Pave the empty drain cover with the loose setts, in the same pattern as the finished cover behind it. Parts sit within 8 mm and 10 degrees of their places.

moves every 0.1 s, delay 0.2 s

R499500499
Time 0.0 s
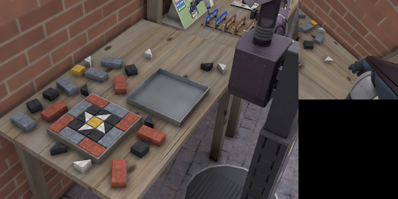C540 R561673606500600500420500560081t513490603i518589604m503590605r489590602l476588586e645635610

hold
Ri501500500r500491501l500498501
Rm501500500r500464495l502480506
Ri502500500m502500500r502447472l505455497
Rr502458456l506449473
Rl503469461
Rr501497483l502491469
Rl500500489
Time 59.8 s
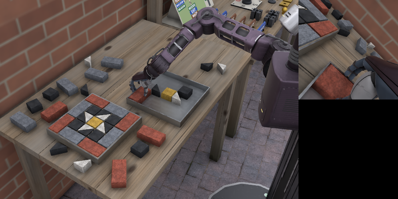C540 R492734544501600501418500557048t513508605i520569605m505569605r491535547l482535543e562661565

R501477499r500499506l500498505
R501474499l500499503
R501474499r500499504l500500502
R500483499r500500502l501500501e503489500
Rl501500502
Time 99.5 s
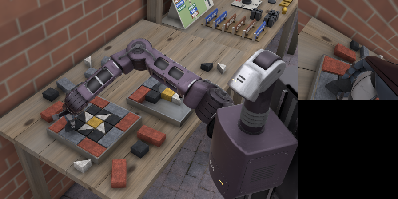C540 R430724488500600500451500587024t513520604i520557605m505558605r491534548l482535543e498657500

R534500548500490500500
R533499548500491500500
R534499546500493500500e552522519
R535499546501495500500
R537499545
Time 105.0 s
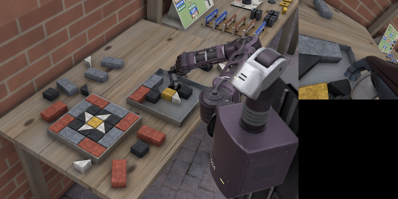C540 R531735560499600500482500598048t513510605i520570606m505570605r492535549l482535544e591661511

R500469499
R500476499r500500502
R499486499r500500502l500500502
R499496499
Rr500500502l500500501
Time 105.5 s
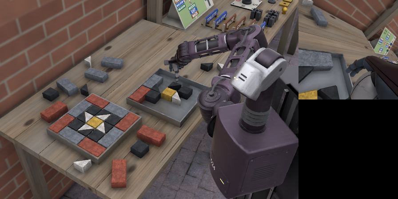C540 R531722560499600500482500598064t513501604i520577605m505577605r492534553l482533549e591649509

hold
B500499499
B500492491
B499479476
B497466459
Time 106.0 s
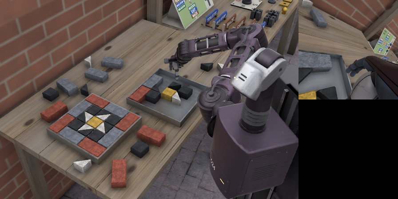C540 R531721560499600500482500598064t513501604i520577605m505577605r492534555l482533550e591649509

B496457448
B496454445
B497458450
B498467461
B499482477
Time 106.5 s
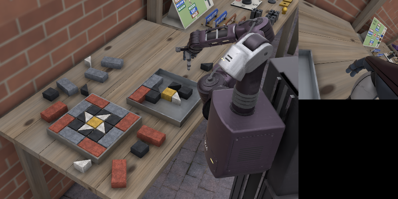C540 R549722583499600499496501600064t513501604i520577605m505577605r492534555l482533550e602649523

B501492490
B507489490
R498499498 B514477481
B521464469
B526454461
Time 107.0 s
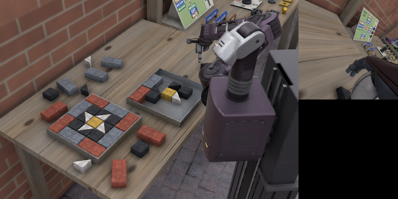C540 R562721594499600500505500600064t513501604i520577605m505577605r492534555l482533550e609649531

B528449457
B527449457
B526453459
B522461466
B516472476
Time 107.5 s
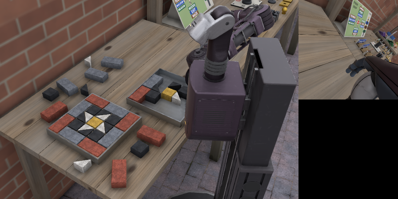C540 R569722618499600500518500598064t513501604i520577605m505577605r492534555l482533550e607649549

B508485487
hold
hold
hold
hold
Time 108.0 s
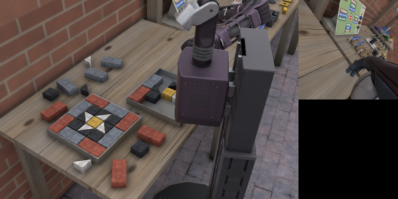C540 R575722631499600500526500597064t513501604i520577605m505577605r492534555l482533550e609649558

hold
hold
hold
R498499498
R493500496500498500500
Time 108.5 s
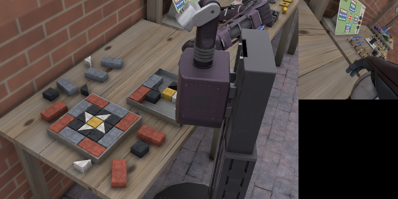C540 R575722630499600500526500597064t513501604i520577605m505577605r492534555l482533550e608649558

R486500494500496500500
R477499489500493500500
R469499485500491500500
R461500481500488500500
R454500479500486500500
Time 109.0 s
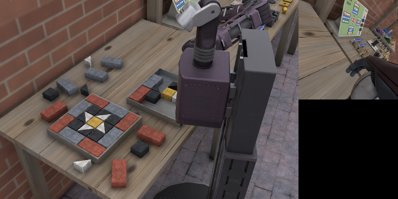C540 R571721628499600500521500598064t513501604i520577605m505577605r492534555l482533550e608649558

R449499476500484500500
R447500474500484500500
R446500474500483500500
R446500475500483500500e481510523
R445499474500483500500
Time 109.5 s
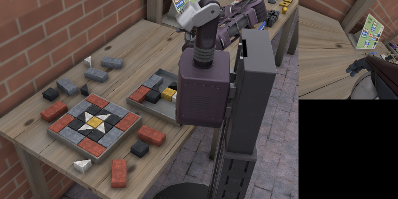C540 R548721618499600500496500600064t513501604i520577605m505577605r492534555l482533550e604649564

R446499474500483500500
R446500474500483500500
R446500475500484500500
R445500474500483500500
R445500474500483500500
